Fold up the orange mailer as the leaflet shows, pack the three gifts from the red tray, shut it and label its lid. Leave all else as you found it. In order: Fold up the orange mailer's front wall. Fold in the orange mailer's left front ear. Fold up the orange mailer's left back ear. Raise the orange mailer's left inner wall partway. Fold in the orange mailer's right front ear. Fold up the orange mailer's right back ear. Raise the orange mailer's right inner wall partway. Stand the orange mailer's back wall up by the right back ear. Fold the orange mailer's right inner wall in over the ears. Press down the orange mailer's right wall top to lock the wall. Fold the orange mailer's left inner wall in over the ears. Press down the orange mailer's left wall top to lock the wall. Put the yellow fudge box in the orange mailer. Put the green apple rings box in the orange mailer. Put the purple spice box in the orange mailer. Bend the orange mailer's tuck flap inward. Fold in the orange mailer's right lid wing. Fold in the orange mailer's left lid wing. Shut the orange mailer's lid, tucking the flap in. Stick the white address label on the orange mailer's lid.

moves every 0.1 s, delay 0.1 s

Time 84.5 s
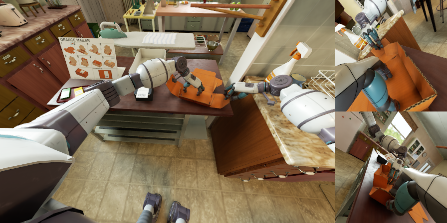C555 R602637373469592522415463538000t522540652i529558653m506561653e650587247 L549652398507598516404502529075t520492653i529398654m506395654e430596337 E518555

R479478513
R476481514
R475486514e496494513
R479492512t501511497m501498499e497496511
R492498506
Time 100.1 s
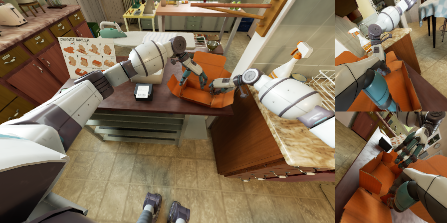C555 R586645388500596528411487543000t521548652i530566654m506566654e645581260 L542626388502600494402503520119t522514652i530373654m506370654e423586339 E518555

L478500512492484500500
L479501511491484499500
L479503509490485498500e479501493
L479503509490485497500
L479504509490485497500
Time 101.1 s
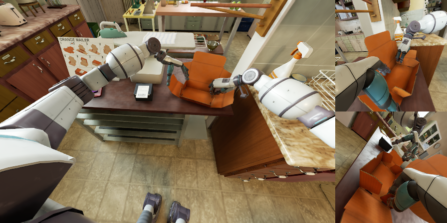C555 R586645388500596528411487543000t521548652i531565654m506566654e645581260 L519625397521591463410504458119t522513652i530373654m506370654e402588331 E518555

L490511506492485496500
L495514505493484495500e486506489
L499516505493484495500
L501517505494484494500
L502519504494483494500
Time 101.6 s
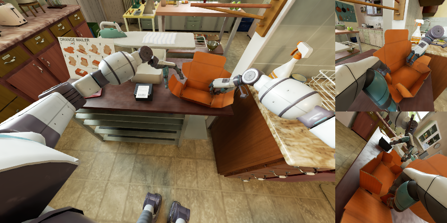C555 R586645388500596528411487543000t521548653i531565654m506566654e645582260 L515630400540582459426502433119t522513652i530373654m506370654e394592325 E518555

L502518504494483495500
L502518504495484495500
L503518504495484494500
L503519503494483494500
L502514503495487496500
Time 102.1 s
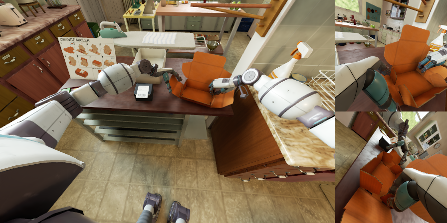C555 R586645388500596528411487543000t521548653i531565654m506566654e645582260 L516639402560572466450500413119t522513652i530373654m506370654e390598318 E518555

L501507502498494498500
L501503501500498500500
hold
hold
L500501501
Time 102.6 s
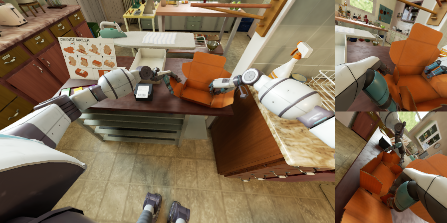C555 R586645388500596528411487543000t521548653i531565654m506566654e645582260 L517642403567569471461498408119t522513652i530373654m506370654e388600316 E518555

hold
hold
L499500500
L499499499
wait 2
L500501501
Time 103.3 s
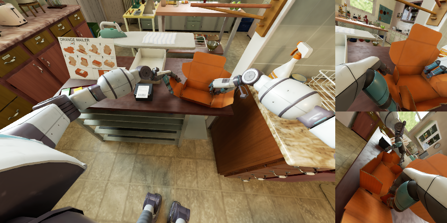C555 R586645388500596528411487543000t521548653i531565654m506566654e645582260 L517641402566569471461498408119t522513652i530373654m506370654e388600316 E518555

Lt500502499i500495498m500499500
Lt500510496i500486494m500493497
Lt497519490i500477487m500483489
Lt499524484i500473480m500480485
Lt500520483i500479483m500482485
Lt500511489i500488488m500488490
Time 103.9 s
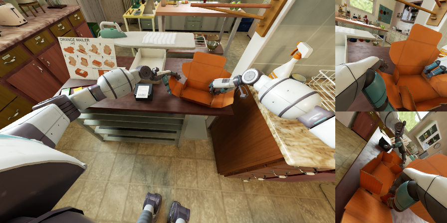C555 R586645388500596528411487543000t521548653i531565654m506566654e645582260 L517641403566569471461498408119t521537639i530348639m506351642e387600316 E518555

Lt500505494m500491492
hold
Li500500499
L507507500500499500500e503501502
L516517499500498499500e509507502
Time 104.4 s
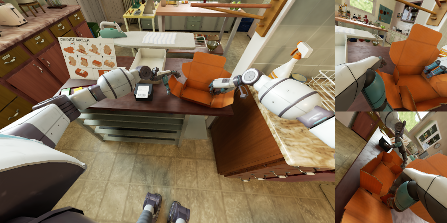C555 R586645388500596528411487543000t521548653i531565654m506566654e645582260 L517642403566569471462499408119t521544630i530340631m506340631e388600316 E518555

L523523497500497499500
L524524497501496499500
L521517496
L517511495
L515506495
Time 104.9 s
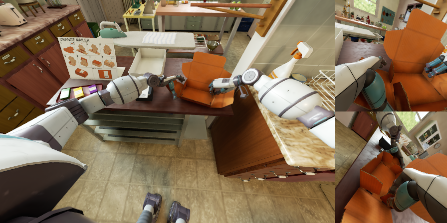C555 R586645388500596528411487543000t522548653i531565654m506566654e645581260 L528651401569568475466500406119t521544630i530340631m506340631e394605316 E518555

L515505494
L512503496
hold
Rt507512496m501497499 L501501501500499500500t501500500
hold
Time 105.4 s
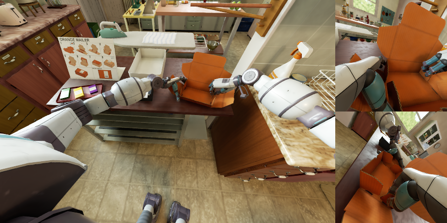C555 R586645388500596527411487543000t522547653i531565654m506566654e645582260 L533652399569568475466500406119t521545630i530340631m506340631e397607316 E518555

hold
Lt501499501i500501501
L501500502500500500500t501495504i500504504m500504504
L502499503t501492507i500507507m500507507
L502498504t500489510i500510509m500510509
L502498504t500489509i500506505m500511509
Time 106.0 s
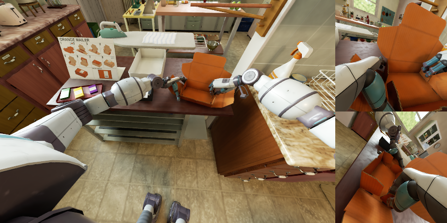C555 R586645388500596527411488543000t522547652i531565654m506566654e645582260 L533652399569568475466500406119t521542632i530344635m506343635e398607316 E518555

L503499503t500489508i500499498m500511509
L503499503500501500500t501489507m500505504
L503498503m500505504
L503498504t501498502i500504503m500500499
L502498503t501505496i500506504m500501499
